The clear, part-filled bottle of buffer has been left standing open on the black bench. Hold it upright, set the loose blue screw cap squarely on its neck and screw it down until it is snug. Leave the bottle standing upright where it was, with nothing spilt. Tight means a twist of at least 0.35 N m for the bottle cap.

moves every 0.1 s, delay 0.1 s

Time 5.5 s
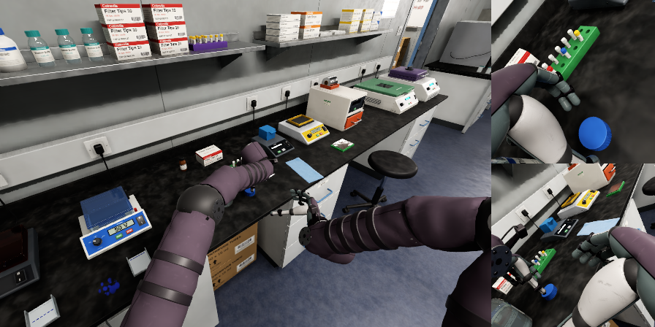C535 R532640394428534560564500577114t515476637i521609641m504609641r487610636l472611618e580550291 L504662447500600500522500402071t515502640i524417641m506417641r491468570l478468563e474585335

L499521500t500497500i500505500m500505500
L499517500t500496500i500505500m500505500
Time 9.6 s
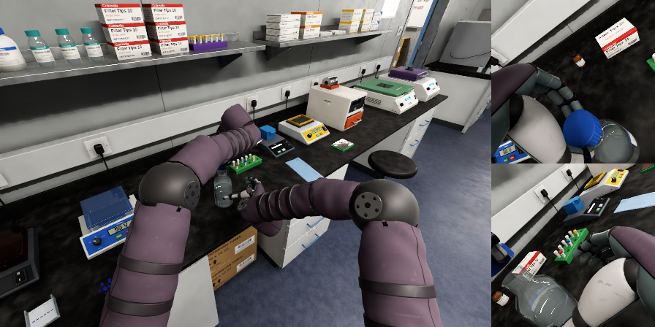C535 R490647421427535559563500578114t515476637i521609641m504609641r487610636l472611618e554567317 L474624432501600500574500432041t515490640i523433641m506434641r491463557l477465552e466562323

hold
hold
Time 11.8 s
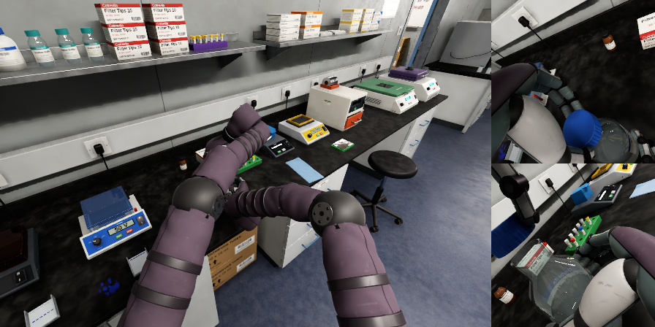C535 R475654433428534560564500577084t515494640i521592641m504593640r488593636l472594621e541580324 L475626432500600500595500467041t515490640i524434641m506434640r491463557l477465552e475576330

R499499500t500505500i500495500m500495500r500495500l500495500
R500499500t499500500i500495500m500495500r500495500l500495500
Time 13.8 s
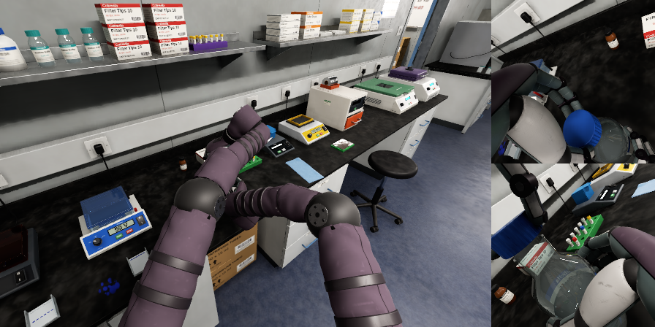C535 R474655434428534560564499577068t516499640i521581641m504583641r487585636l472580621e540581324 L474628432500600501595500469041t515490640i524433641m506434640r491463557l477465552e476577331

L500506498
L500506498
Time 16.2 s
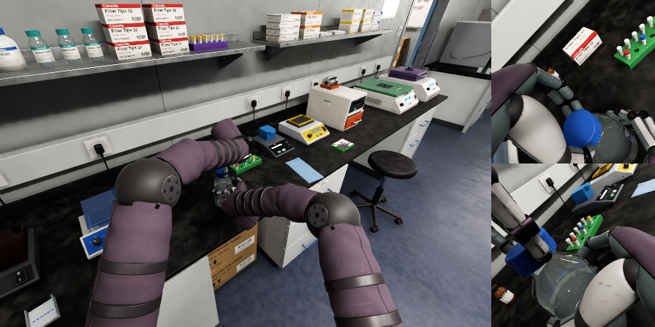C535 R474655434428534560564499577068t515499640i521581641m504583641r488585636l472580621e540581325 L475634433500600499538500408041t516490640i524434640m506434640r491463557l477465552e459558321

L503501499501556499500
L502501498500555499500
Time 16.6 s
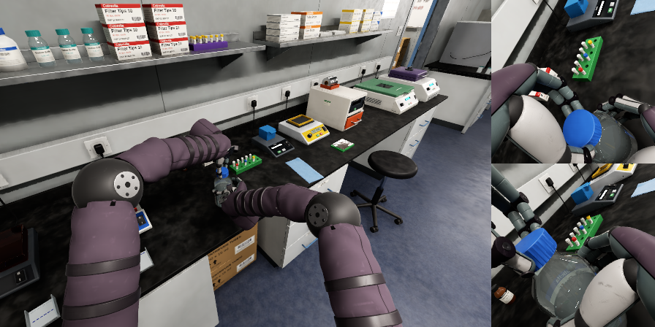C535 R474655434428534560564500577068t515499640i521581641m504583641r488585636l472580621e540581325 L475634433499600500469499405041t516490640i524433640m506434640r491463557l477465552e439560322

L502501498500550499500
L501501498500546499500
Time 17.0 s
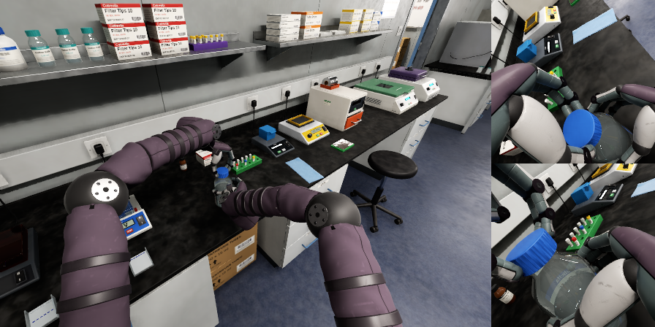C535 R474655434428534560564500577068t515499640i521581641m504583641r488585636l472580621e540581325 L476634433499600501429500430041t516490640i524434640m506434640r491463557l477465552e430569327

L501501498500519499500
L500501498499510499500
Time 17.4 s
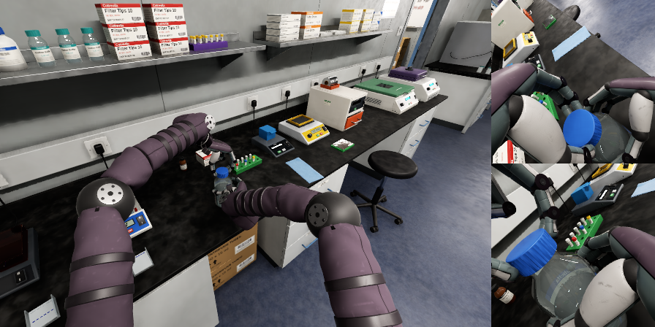C535 R474655434428534560564500577068t515499640i521581641m504583641r488585636l472580621e540581324 L476634433500600501416500446041t516490640i524433640m506434640r491463557l477465552e429577331

hold
Lt500475496i498513496m499511496
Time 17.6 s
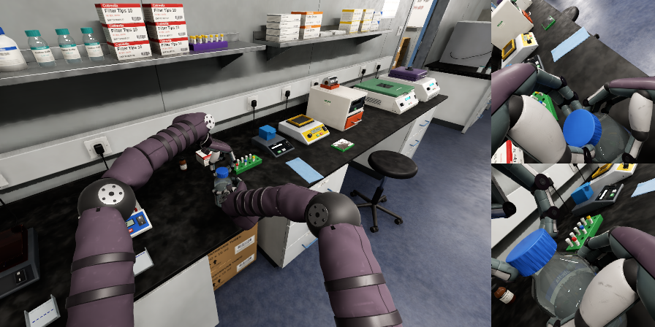C535 R474655434428534560564500577068t515499640i521581641m504583641r488585636l472580621e540581324 L476634433500600500415500447041t516490640i524433640m506434640r491463557l477465552e430578332

Lt500489499i499506499m500505499
Lt500501500i500499500m500499500
Lt500503500i500497500m501497500
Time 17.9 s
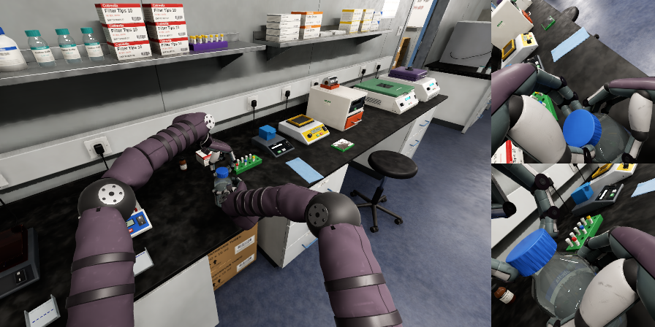C535 R474655434428534560564500577068t515499640i521581641m504583641r488585636l472580621e540581325 L476634433500600500415500447043t516491640i524432641m506433640r491463557l477465552e430578332

Lt500504500i500496500m500496500
Lt500509500i500488500m500488500r500502504l501502504
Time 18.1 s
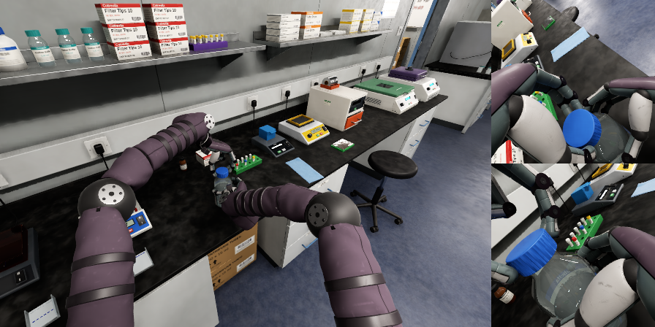C535 R474655434428534560564500577068t515499640i521581641m504583641r488585636l472580621e540581324 L476635433500600500415500447048t516493640i524430641m506431640r491463557l477465552e430578332

Lt500505500i500490500m500489500r500504508l501502505
Lt499500500i500494500m500493500r500504508l500502506
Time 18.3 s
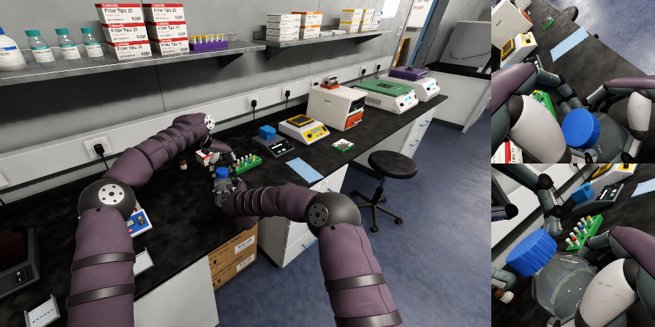C535 R474655434428534560564500577068t515499640i521581641m504583641r488585636l472580621e540581324 L476635433500600500415500447062t516499640i524421641m506422640r491466562l478467555e430578332

Lm500499500r500501506l500501506
L501498498500496501500r500501505l500501505
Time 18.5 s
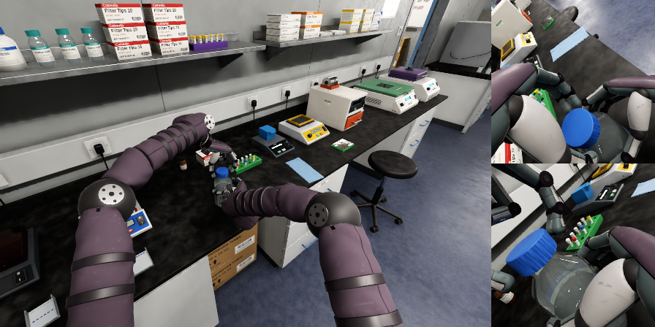C535 R474655434428534560564500577068t515499640i521581641m504583641r488585636l472580621e540581324 L476635433500600500415500447061t515496640i524420641m506420640r491467566l477467559e430578332

L501498498500490501500t500499500
L501498498500480501500
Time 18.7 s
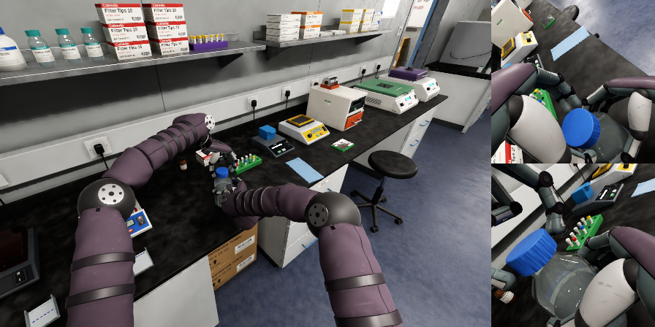C535 R474655434428534560564500577068t515499640i521581641m504583641r488585636l472580621e540581324 L475635433500600500418500443060t515496640i524420641m506421640r491468569l477468562e429577331

L501498498501472500500e501473483
L501498497501462500500
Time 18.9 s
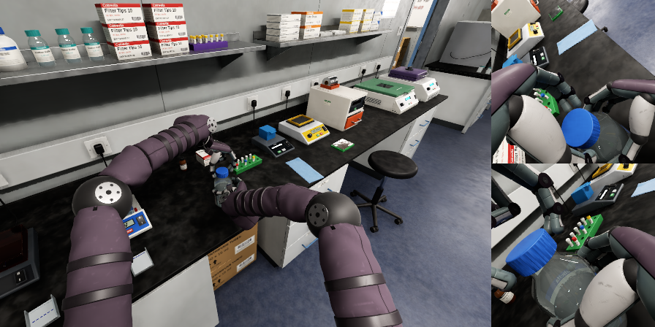C535 R474655434428534560564500577068t515499640i521581641m504583641r488585636l472580621e540581324 L476634433499600499426499432060t515496640i524420641m506421640r491468570l477468562e430572328

L500499497501454501500
L501498497501449501500
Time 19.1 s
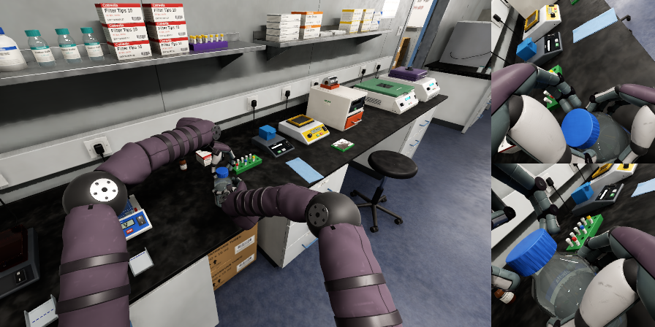C535 R474655434428534560564500577068t515499640i521581641m504583641r488585636l472580621e540581324 L476635432499600499445499417060t515496640i524420641m506421640r491468570l477468562e432566325

L500498498501447500500
L500497499501446500500e550477487
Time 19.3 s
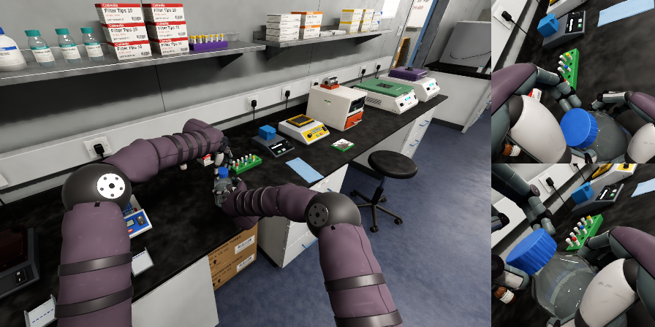C535 R474655434428534560564500577068t515499640i521581641m504583641r488585636l472580621e540581325 L476635432499600499465499406060t515496640i524420641m506421640r491468570l477468562e436562323

R501499499 L499497500502445500500
L500497500502444501500
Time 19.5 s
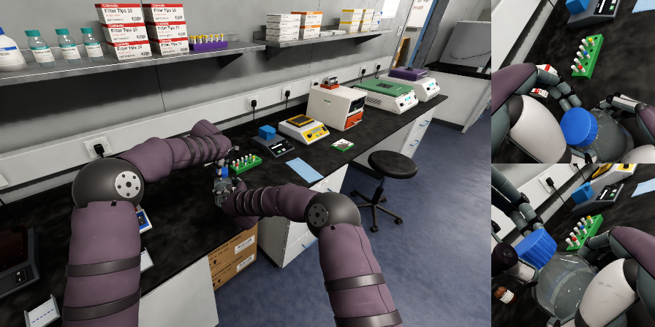C535 R474655434428534560564500577068t515499640i521581641m504583641r488585636l472580621e540581325 L475635432500600498495498400060t515496640i524420641m506421640r491468570l477468562e443557320

L500498499502444502500
L501498499501443502500
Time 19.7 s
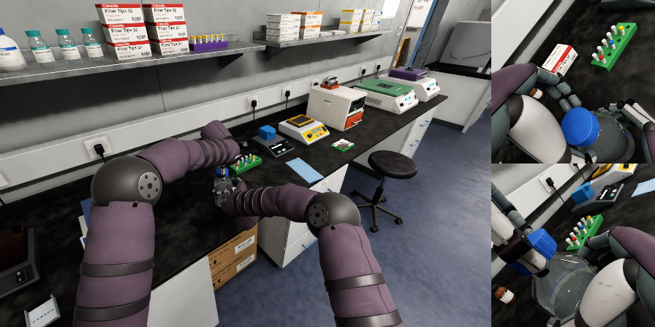C535 R474655434428534560564500577068t515499640i521581641m504583641r488585636l472580621e540581325 L475635432501600499534499406060t515496640i524420641m506421640r491468570l477468562e456556319

L501498499501443502500
R500499499 L501498499500447502500
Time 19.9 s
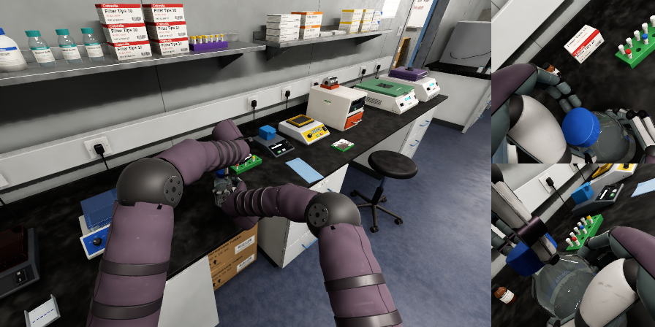C535 R474655434428534560564500577068t515499640i521581641m504583641r488585636l472580621e540581325 L475634432501600500555500417060t515496640i524420641m506421640r491468570l477468562e460558320

L502499498500452501500
L501499498500460501500
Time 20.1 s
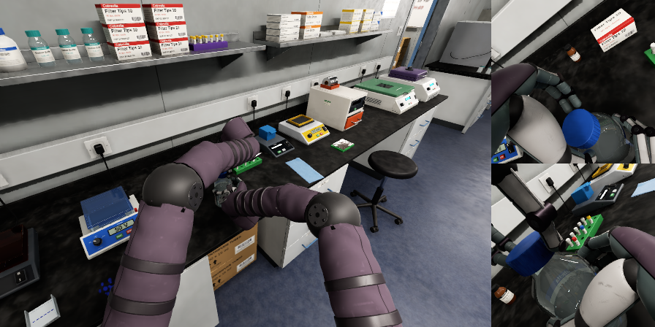C535 R474655434428534560564500577068t515499640i521581641m504583641r488585636l472580621e540581325 L475634433500600501582500442060t515496640i524420641m506421640r491468570l477468562e470566325

L502500497500469501500
L501500497499479501500
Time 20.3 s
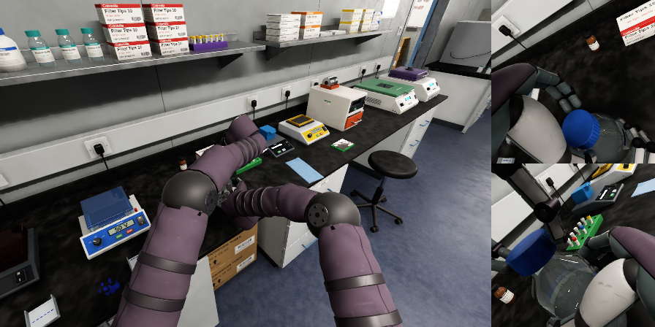C535 R474655434428534560564500577068t515499640i521581641m504583641r488585636l472580621e540581324 L475634433500600501592501460060t515496640i524420641m506421640r491468570l477468562e474573329

hold
hold
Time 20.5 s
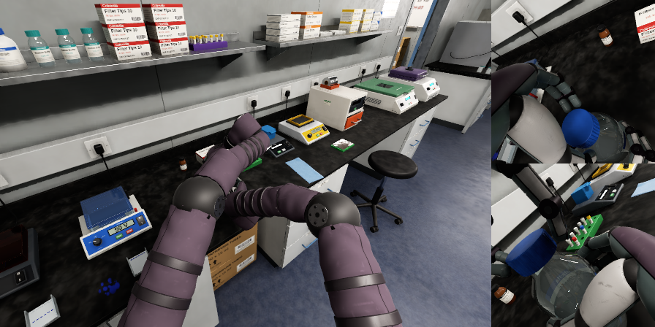C535 R474655434428534560564500577068t515499640i521581641m504583641r488585636l472580621e540581324 L475634432499600500595501468060t515496640i524420641m506421640r491468570l477468562e476577330

hold
hold
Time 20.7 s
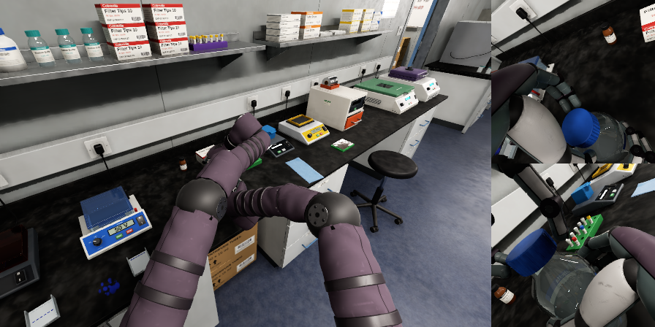C535 R474655434428534560564500577068t515499640i521581641m504583641r488585636l472580621e540581324 L475634432499600500595501469060t515496640i524420641m506421640r491468570l477468562e476577331

R501499499
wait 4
Lt500495500i500505500m500505500
hold
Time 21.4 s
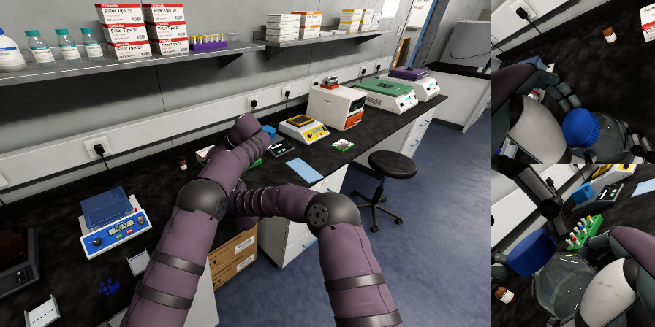C535 R474655434428534560564500577068t515499640i521581641m504583641r488585636l472580621e540581324 L475634432499600500595501469060t515496640i524421641m506421640r491468570l477468562e476578331

L500499498i500505500m500505500
Lt500498500i500506500m500505500
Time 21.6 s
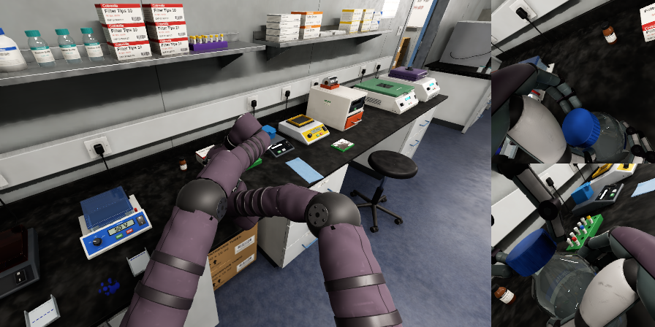C535 R474655434428534560564500577068t515499640i521581641m504583641r488585636l472580621e540581325 L475634432499600500595501469051t515492640i524425641m506425640r491468570l477468562e476578331

Li500506500m500505500
Lt500498500i500506500m500505500
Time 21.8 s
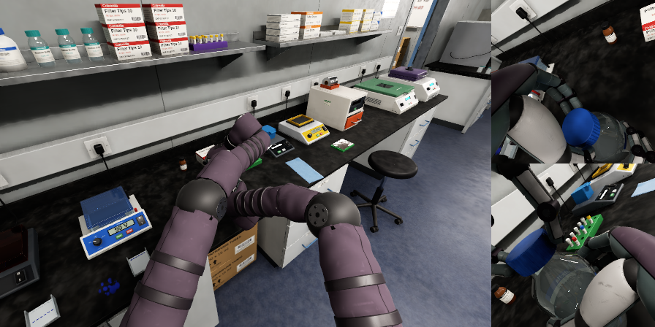C535 R474655434428534560564500577068t515499640i521581641m504583641r488585636l472580621e540581324 L475634432499600500595501469047t515490640i524429641m506428640r491468570l477468562e476577331

Lt500497500i500501500m500505500
R500499499 Lt500501500i500502500m500501500
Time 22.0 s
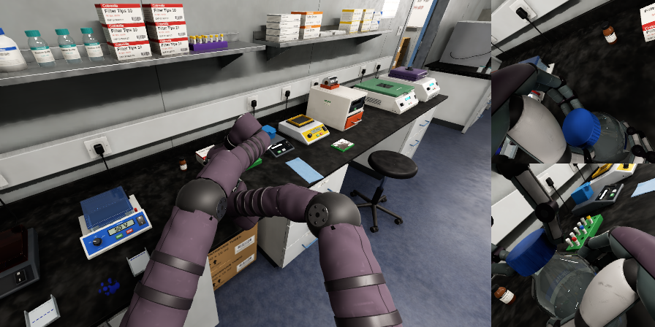C535 R474655434428534560564500577068t515499640i521581641m504583641r488585636l472580621e540581324 L475634432499600500595501469045t515490640i524430641m506430641r491468570l477468562e476577331

Lt501489499i499507498m500504498r500499499l500500499
Lt501479496i498512496m500509496r500500496l500500497
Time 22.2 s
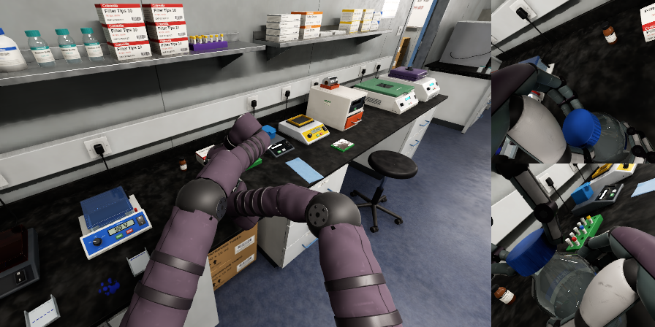C535 R474655434428534560564500577068t515499640i521581641m504583641r488585636l472580621e540581325 L475634432499600500595501469045t515491640i524431641m506431641r491468570l477468562e476577331

L501499499500501500500t502472494i498514495m500513495r500500496
L500499499501508500500i498514496r500499496l500499497
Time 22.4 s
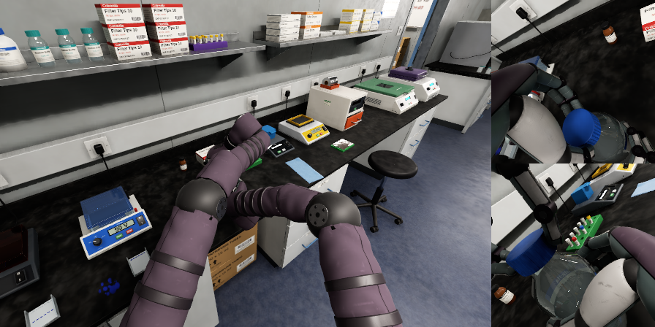C535 R474655434428534560564500577068t515499640i521581641m504583641r488585636l472580621e540581325 L475634432499600500595501469042t515489640i524432641m506432640r491468568l477468561e476577331

L500499499501516500500t502472494i498517495m499514495r500499496l500499497
L500499498501528500500t502473495l500499497e478463482
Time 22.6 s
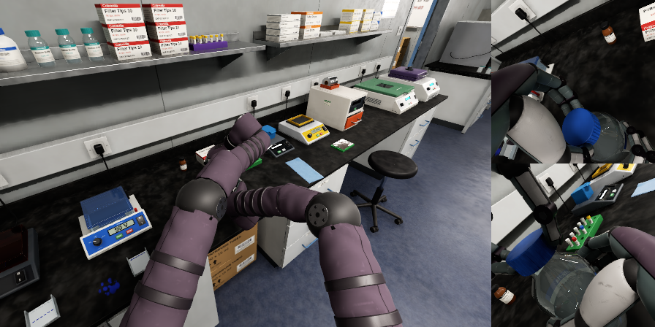C535 R474655434428534560564500577068t515499640i521581641m504583641r488585636l472580621e540581324 L475634432499600500594501467041t515488639i524431640m507432640r491467565l477468559e476577330

L500499498500538500500r500499497l500499497
Rt499528498 L501499498500550500500t501480497i499512497m500510497r500499497l500499497
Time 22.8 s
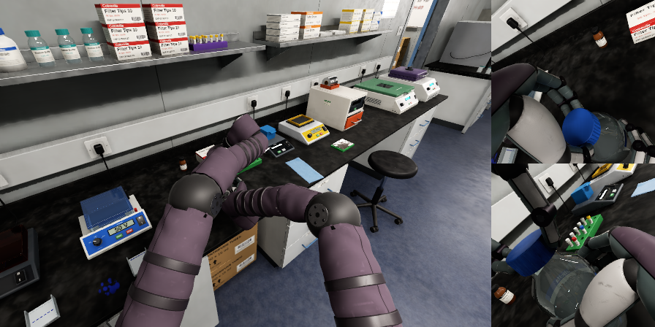C535 R474655434428534560564500577068t515499640i521581641m504583641r488585636l472580621e540581324 L475634432499600500590501455041t515488639i524432640m506433640r491467563l477467557e473571328

L501499498500557500500r500499497l500499497
L501499498500562500500t501477496i498513497m500511497r500499497
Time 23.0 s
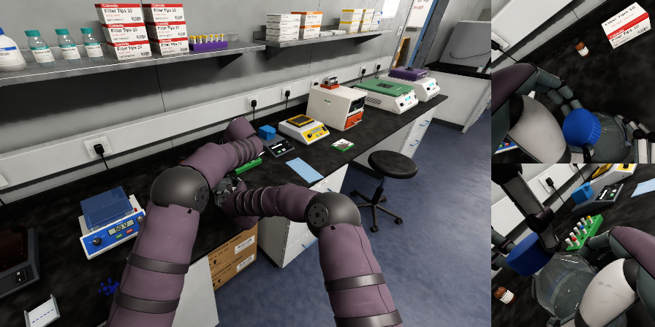C535 R474655434428534560564500577068t515499640i521581641m504583641r488585636l472580621e540581324 L475634432499600500570501428041t515488640i524432641m506433640r491466560l477466554e464560322

L501500498500563499500t501475495i498515496m500512496r500498498l500499498
L501500498500561499500t501472494i498517495m500514495
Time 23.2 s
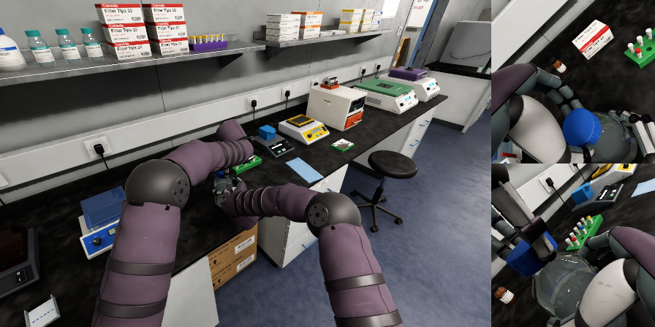C535 R474655434428534560564500577068t515499640i521581641m504583641r488585636l472580621e540581325 L475634432499600500541500409041t515488640i524432641m506432640r491465559l477465553e456556319

L501500498500557499500r500499499
L501500498500555500500
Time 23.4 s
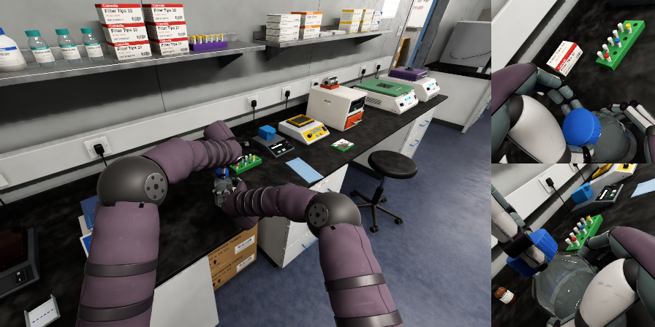C535 R474655434428534560564500577068t515499640i521581641m504583641r488585636l472580621e540581325 L475634432499600500507500400041t515488639i524432641m506432640r491464558l477465552e447556319

L501500498500554499500
L500499498500553499500
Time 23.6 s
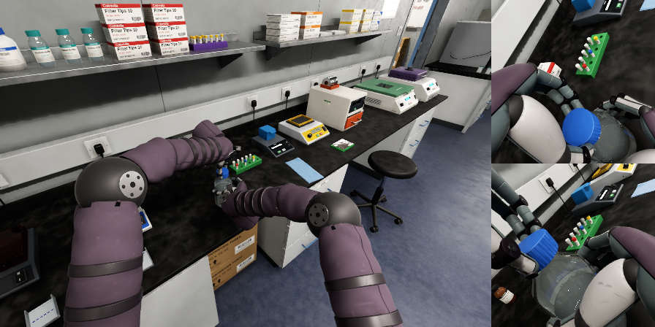C535 R474655434428534560564500577068t515499640i521581641m504583641r488585636l472580621e540581325 L475634432498600500476500403041t515488639i524432641m506432640r491464557l477465552e439559321

L500499498500550499500
L500499498499545499500
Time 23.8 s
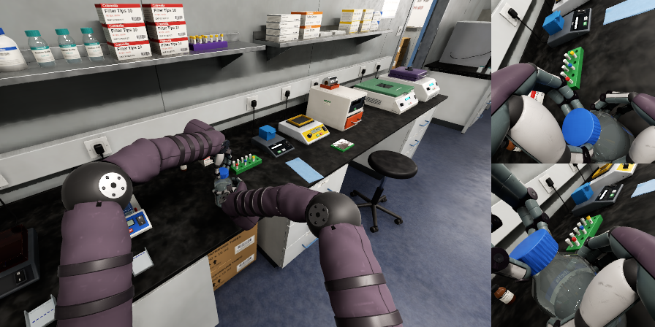C535 R474655434428534560564500577068t515499640i521581641m504583641r488585636l472580621e540581325 L475634432498600501449500414041t514488639i524432641m506432640r491464557l477465552e432565324

L500499498499537499500t503474495i497516495m500513495
L499499498499528498500t502481497i498512497m500510497
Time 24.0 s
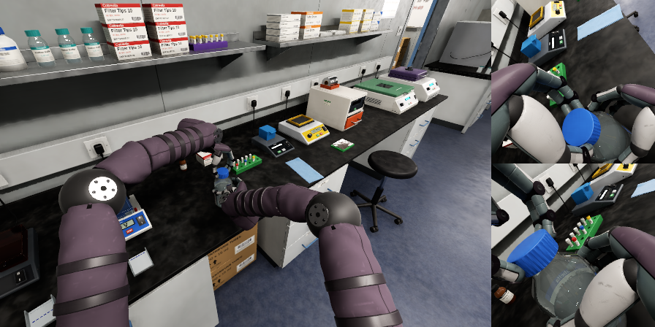C535 R474655434428534560564499577068t515499640i521581641m504583641r488585636l472580621e540581324 L476634432498600501429500430041t514488639i524432641m506432640r491464557l477465552e429571328

hold
Lt502478496i498514496m500511496
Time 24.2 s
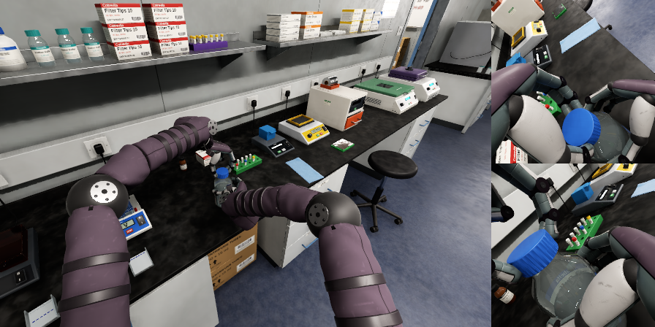C535 R474655434428534560564499577068t515499640i521581641m505583641r488585636l472580621e540581324 L475635432500600501419500442041t515488639i524432641m506432640r491464557l477465552e428575330

L500499498499502500500t502475495i498515495m500513495
Lt502472495i498517495m499514495
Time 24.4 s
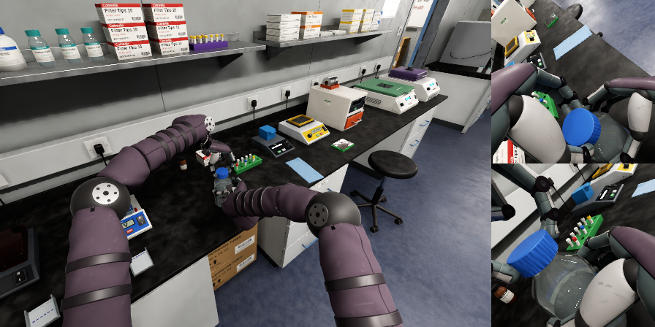C535 R474655434428534560564499577068t515499640i521581641m505583641r488585636l472580621e540581324 L475634432500600501417501445041t515488639i524432641m506432640r491464557l477465552e428576330

Lt502472494
Lt502476496i498514496m500512496
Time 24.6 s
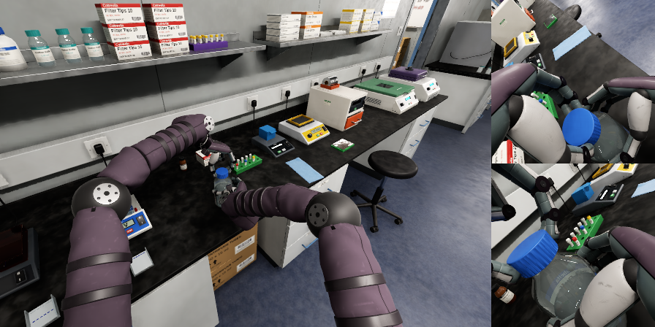C535 R474655434428534560564499577068t515499640i521581641m505583641r488585636l472580621e540581324 L475635432500600501417501445041t515488640i524432641m506432640r491464557l477465552e428576331

Lt501490499i499506499m501505499
Lt500501500i500499500m501499500
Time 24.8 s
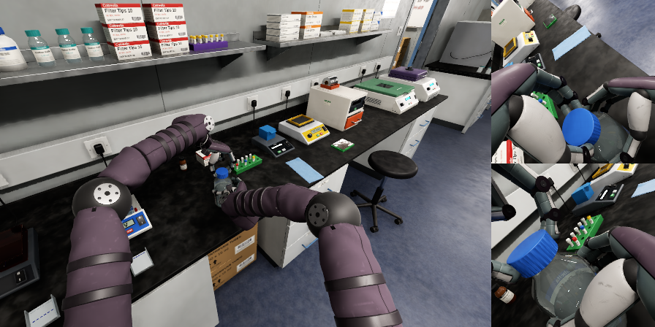C535 R474655434428534560564499577068t515499640i521581641m505583641r488585636l472580621e540581324 L475635432500600501416501445041t515488640i524432641m506432640r491464557l477465552e428576331

Lt500503500i500497500m500497500
Lt500504500i500496500m500496500
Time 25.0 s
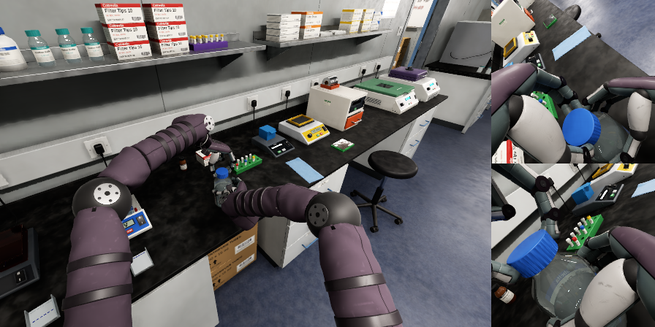C535 R474655434428534560564499577068t515499640i521581641m505583641r488585636l472580621e540581324 L475634432500600501416501445043t515489640i524431641m506431641r491464557l477465552e428576331

Lt500509500i500490500m500490500r500502505l500502504
Lt500505500i500492499m500489499r500502506l501503506
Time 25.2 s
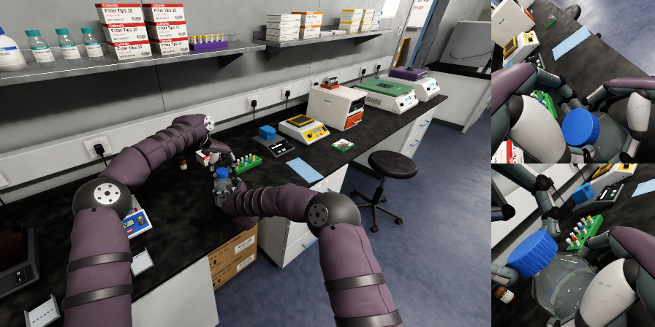C535 R474655434428534560564500577068t515499640i521581641m504583641r488585636l472580621e540581324 L475635432500600500417500445050t515492640i524427641m506428641r491464557l477465552e428576331

Lm500494500r500502506l501503507
Lt500499500r500501507l500501506
